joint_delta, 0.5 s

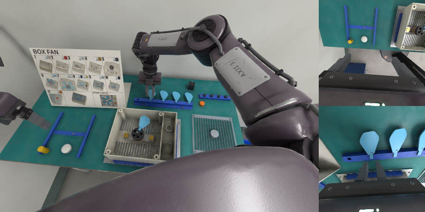R joints 92 6 -132 48 -66 46 -22, 557 -116 66, -30 13 -94, -40 -92 0, 20. L joints 151 58 -136 122 -82 28 -62, 400 287 298, 1 -1 -100, -42 -91 0, 110. Torso joints 753. Base. Camera 123 -20 650, 50 -17 -85, -32 -95 0

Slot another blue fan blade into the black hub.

R496494494489502506498501 L499499500499501500500500 B500500500
